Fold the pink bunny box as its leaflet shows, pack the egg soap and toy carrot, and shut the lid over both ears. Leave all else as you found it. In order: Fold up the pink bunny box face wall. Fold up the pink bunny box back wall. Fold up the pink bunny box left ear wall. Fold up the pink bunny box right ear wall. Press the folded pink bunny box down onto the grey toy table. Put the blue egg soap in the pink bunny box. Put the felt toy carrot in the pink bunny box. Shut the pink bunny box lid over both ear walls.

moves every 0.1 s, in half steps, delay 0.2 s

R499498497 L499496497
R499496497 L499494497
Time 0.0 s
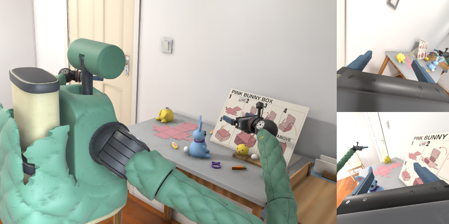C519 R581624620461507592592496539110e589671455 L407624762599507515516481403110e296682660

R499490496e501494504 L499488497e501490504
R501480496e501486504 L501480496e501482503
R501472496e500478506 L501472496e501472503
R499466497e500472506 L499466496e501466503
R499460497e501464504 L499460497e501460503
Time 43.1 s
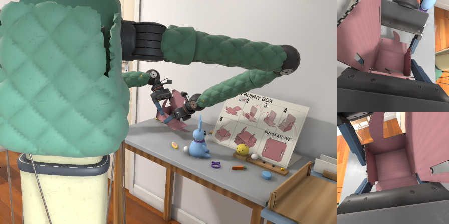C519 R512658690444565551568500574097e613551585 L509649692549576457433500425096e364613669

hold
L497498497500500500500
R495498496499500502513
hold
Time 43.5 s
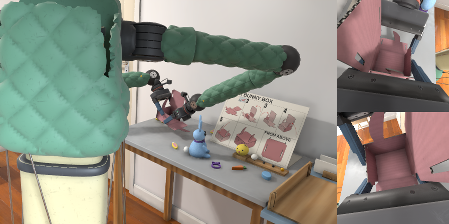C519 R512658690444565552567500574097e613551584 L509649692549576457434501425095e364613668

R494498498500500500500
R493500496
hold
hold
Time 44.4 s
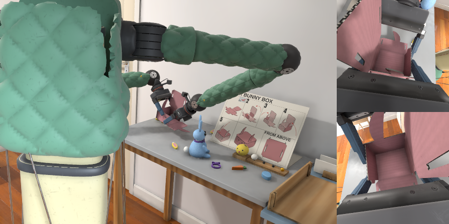C519 R516656686444565551567500574110e614547579 L509649692549576457433500425095e364613668

R534490456 L499494497
R529512463497498495500 L497496501499498497500
R528524478493490489497 L494496506496492494500
R529524489488482485500 L487496513492484491500
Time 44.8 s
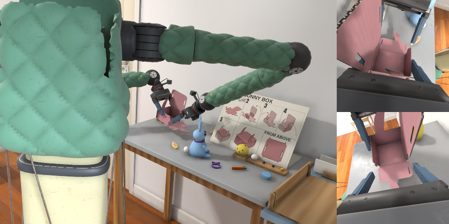C519 R524654678443565551567500574107e616546566 L509648692549576457434500425095e364613668

R523526506485476482497 L482494515488476485500
R516532520486472478500 L480494515487470481500
R508536528487474481497 L481496513489474482500
R505540523491480484500 L484494509492480485500
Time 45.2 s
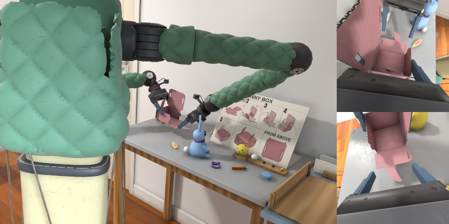C519 R530660677445574538557500582101e616546571 L506648695560569459444500417095e356619664

R492526516494488492497 L492496504494488492500
R481508513
R473484512501500498497
R471470511
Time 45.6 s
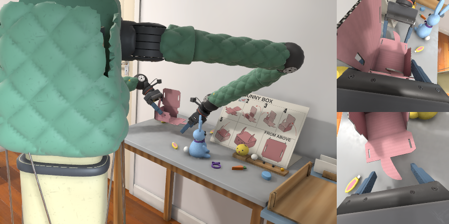C519 R530667682447581527546500589095e614548581 L504648697570561464455500411095e352624660

R478464508500500500497
R489470503500500500500
R496474499500500500497
R497476497
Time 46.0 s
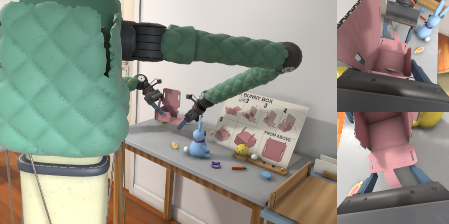C519 R526663684448581527546500589089e614547582 L504648697570561464455500411095e352624660

R494472498500500500497
R491470501
R485470506500500500497
R480472508
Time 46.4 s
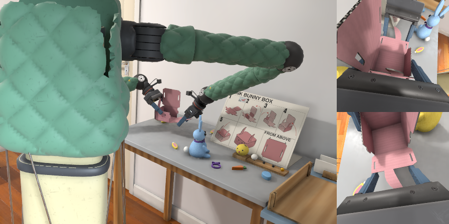C519 R525657685448581527546500589083e614546580 L504648697571561464455500411095e352624660

R476478509500500500497e495496528
R473482510e493496534
R475484511503500499497e494496532
R478484509
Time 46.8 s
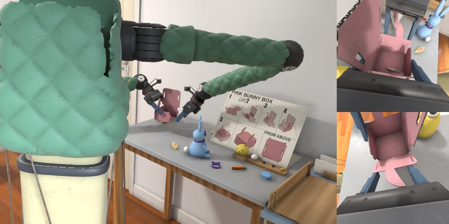C519 R521653686448581526545500589078e614545582 L504648697571561465455500411095e352624660

R480484508500502500497
R481484506
R484486503500500500497
R487490502
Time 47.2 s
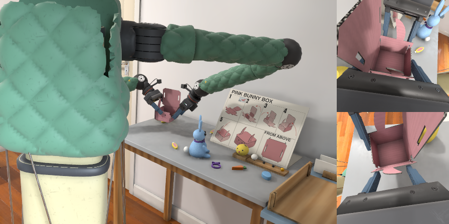C519 R518651689448581527546500589072e613544585 L504648697570561464455500411095e352624660

R489494503500500500497
R491496503
R491496501500500500497
R489496501
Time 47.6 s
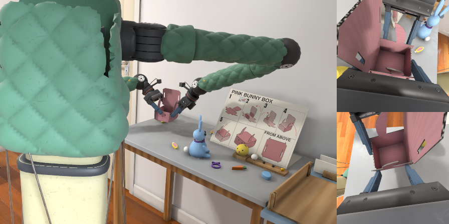C519 R516649690448581527546500589066e613544587 L504648697570561464454500411095e352624660

R489496501502500501497
R489496503
R491496501502500501497
hold
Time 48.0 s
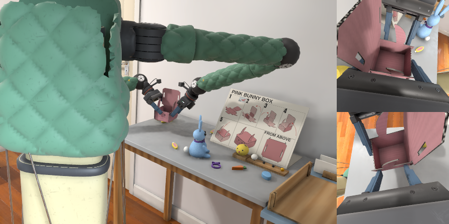C519 R515649690448581527546500589060e613544587 L504648697570561464454500411095e352623660

hold
R518490485499502502500
R543480472 L502498494
R561466468497512497500 L499506496501496498500
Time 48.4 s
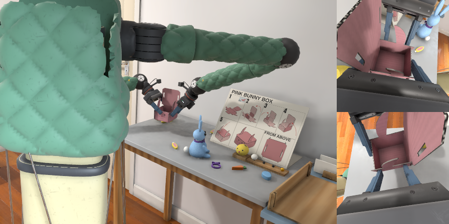C519 R515649690448581527546499589057e613544586 L504648697570562464455500411095e352624660

R554452476492522491503 L499514496501490498500
R544444487491528489500 L499530497500484500500
R531446496491530489500 L498542499500480500500
R526448498489530490500 L497552501500480500500
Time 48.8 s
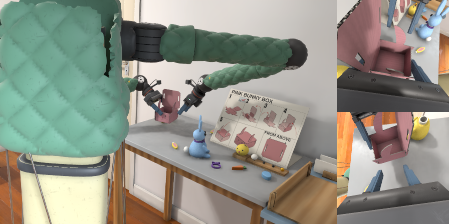C519 R527642685454584530555501584057e616543571 L505650696572561467459500409095e351626658

R524446497489530490500 L498548499500484500500
R527446496489530488500 L499536497500490500500
R527444496489532488500 L499526497
R525446496489530488500 L499516497
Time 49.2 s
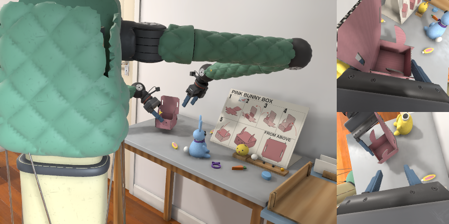C519 R533632685467589532572502570060e616542566 L504661696575561476470500405095e349631654

R522452497491528489503 L499512497
R514468496 L499508497
R503486497499506497500 L497504497
R499496497 L496500499
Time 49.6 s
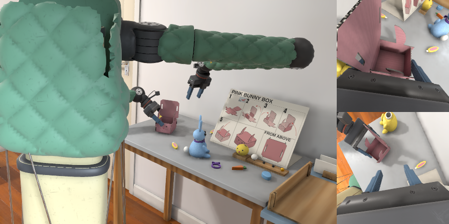C519 R539621684481593531585500553063e617541564 L505665696576561477471500404095e349632653

L498500499
hold
L499496497500500500515
hold
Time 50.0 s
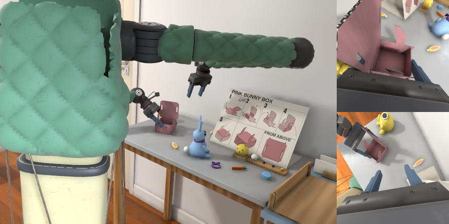C519 R539621684481593531585500553063e616541564 L505666696576561477471500404095e349632653

hold
hold
hold
hold
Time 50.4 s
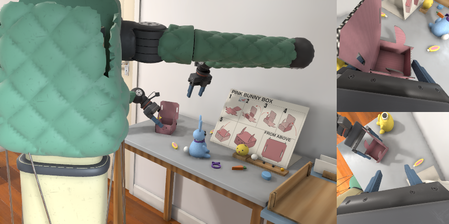C519 R539621684481593531585500553063e616541564 L505666696576561477471500404110e349632653

hold
hold
hold
R498496499
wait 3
L482478504501500498500e498500499
L463460509
L445444513504502506500
R497496497 L435434518506500515500
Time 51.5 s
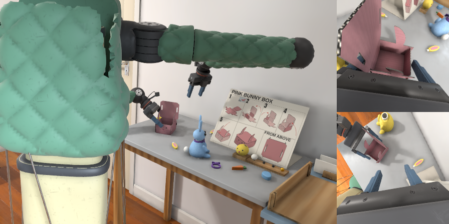C519 R539621685481593531585500553063e616541564 L501662697576561477471500404110e346632653

L423428523507492523500
L411432527506482527500
L399438530504470527500
L390444533503462524500
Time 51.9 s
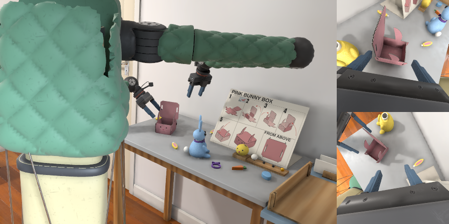C519 R539621684481593531585500553063e616541564 L488651701569570482475501403110e333620660

L402456528503462518500
L421464522502468513500
L456480511501482509500
L484490503
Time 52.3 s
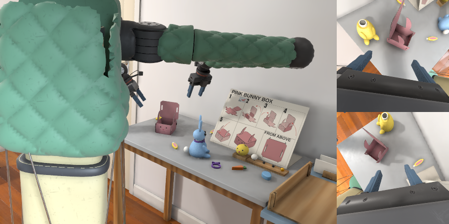C519 R539621684481593531585499553063e617541564 L468640708560580500500500400110e317612661

hold
hold
hold
L494496498
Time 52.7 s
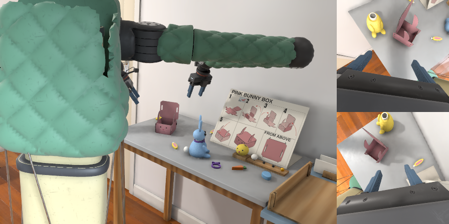C519 R539621684481593531585500553063e616541564 L465639709557582504505501400110e316611661

L492496499 B500500498
L489498501 B500500496
L487498500500498500500 B500500495
L485498501 B500500494
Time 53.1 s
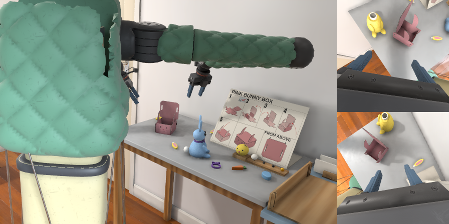C519 R539621684482593531585499552063e617541563 L464639709557582503505501400110e316611661

L480496502500496500500 B500500492
L476496503500496500500 B500500491
L473496504500496500500 B500500490
L470496507500496500500 B500500489
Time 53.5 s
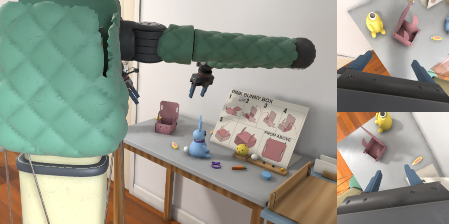C519 R543621681482593531586500550063e617541559 L464639709557582503505501400110e315611662

L468496506500494500500 B500500487
L464498507500494500500 B500500486
L461498508500494500500 B500500485
L460496508501494498500 B500500484
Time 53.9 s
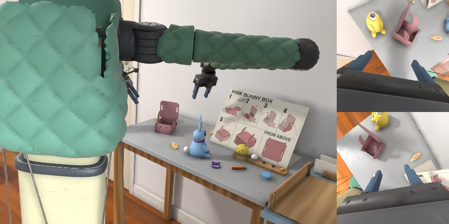C519 R547621677483593532588500548063e618541552 L464639709557582503505500400110e315610664

L458496507501494498500 B500500483
L453498508500492500500 B500500482
L450498511500492500500 B500500480
L448498510500492500500 B500500479
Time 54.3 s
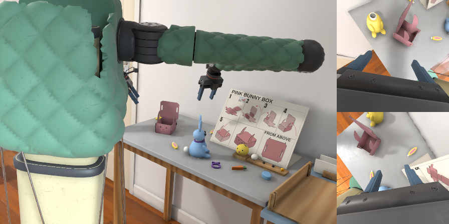C519 R553621671485593533590500543063e618541542 L464639709558582503505501400110e313610666

L448496510500492500500 B500500479
L446496511500492500500 B500500479
L443498513500490500500 B500500477
L441498512500490500500 B500500476
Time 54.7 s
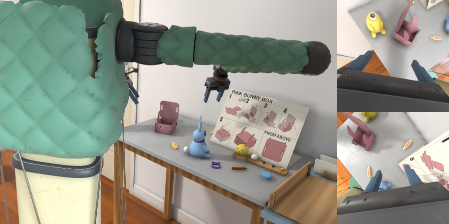C519 R561621663487593534592500538063e618541530 L464639709557582503505501400110e312608669

L441498512500490500500 B500500476
L441498512500490500500 B500500476
L439498513500490500500 B500500475
L434498514500490500500 B500500474
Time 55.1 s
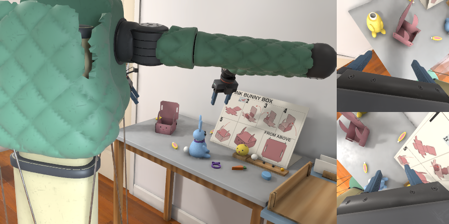C519 R569621653489593534595500532063e617541517 L464639709557582503505500400110e311607672

L437498513500490500500 B500500475
L437498513500490500500 B500500475
L434496514500490500500 B500500474
L434498514500490500500 B500500473
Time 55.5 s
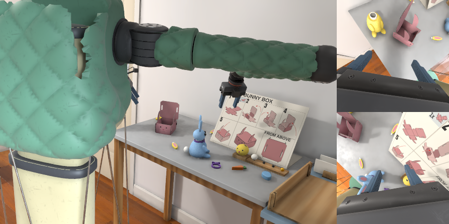C519 R578621642492593535597500525063e615541502 L464639709557582503505500400110e310604676

L437498513500490500500 B500500474
L437498513500490500500 B500500474
L434496516500490500500 B500500474
L436498514500490500500 B500500474
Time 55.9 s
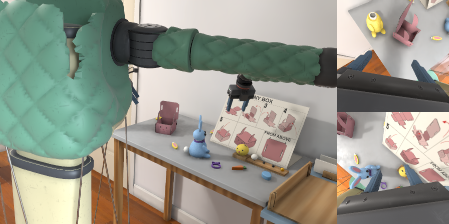C519 R585621630494593536599500517063e612541487 L464639709557582503505500400110e309601680

L437498513500490500500 B500500475
L439498511500490500500 B500500475
L439498513500490500500 B500500475
L441498512500490500500 B500500477
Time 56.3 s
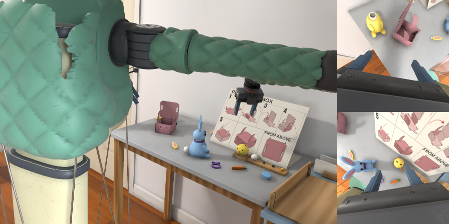C519 R592621616497593536600500509063e608541473 L464639709557582503505500400110e308596683

L441498514500490500500 B500500477
L443498513500492500500 B500500477
L446498511500492500500 B500500478
L447498512500492500500 B500500479
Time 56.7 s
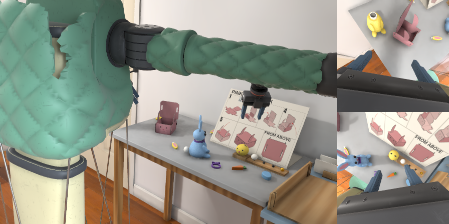C519 R597621604500593536600500502063e603541461 L464639709557582503505500400110e308591687

L447498512500492500500 B500500479
L452498511500492500500 B500500480
L453498509500492500500 B500500481
L457498509500492500500 B500500483
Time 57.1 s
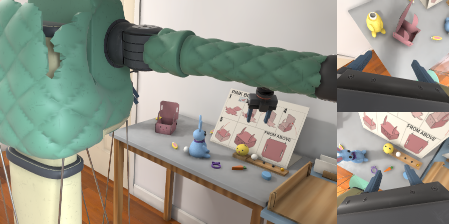C519 R601621594502593536600500497063e598541450 L464639709557582503505500400110e308586690

L457498509500494500500 B500500484
L461498508500494500500 B500500485
L466498508501494498500 B500500486
L468498506 B500500487
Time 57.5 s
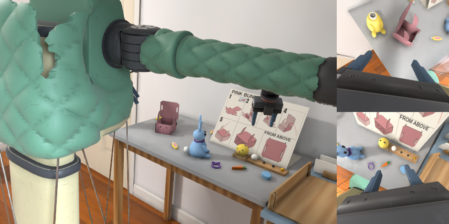C519 R603621586503593536600500492063e594541442 L464639709557582503505500400110e308581692

L470498507500496500500 B500500489
L473498506500496500500 B500500490
L477498505500496500500 B500500491
L480498504 B500500492
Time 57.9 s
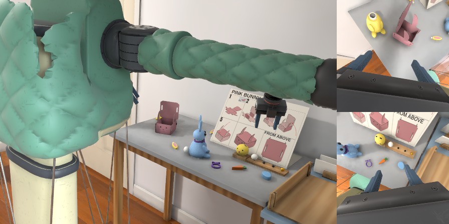C519 R605621579505593536599500488063e591541436 L464639709557582503505501400110e308576694

L484498503500498500500 B500500493
L487498502500498500500 B500500495
L489498501500498500500 B500500497
hold
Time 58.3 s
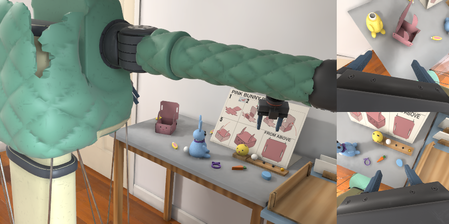C519 R606621575505593536599500486063e589541433 L464639709557582503505501400110e308574695

L496498501
hold
hold
hold
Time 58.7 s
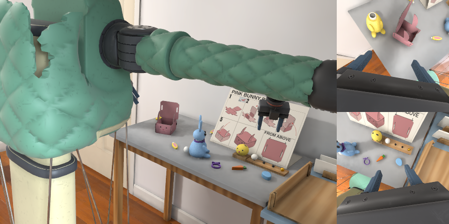C519 R606621574506593536599499486063e588541432 L464639709557582503505501400110e308573695

R504524499
R511554499
R515582501
R519592500
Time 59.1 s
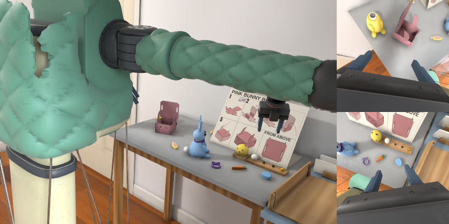C519 R607627575505593536599500486063e590541434 L464639709557582503505501400110e308574695

R521600501
R521598501500500500500
R517584499
R511562497e524506542
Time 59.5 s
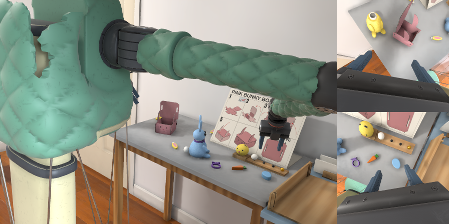C519 R612649575505593535599500486063e594544441 L464639709557582503505501400110e308574695

R505534497500502500500e516502528
hold
hold
hold
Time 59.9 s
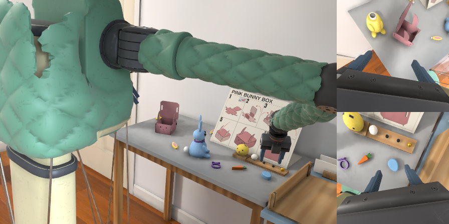C519 R613656575505593535599500485063e596545445 L464639709557582503505501400110e308573695

R498498499
hold
hold
R501498498
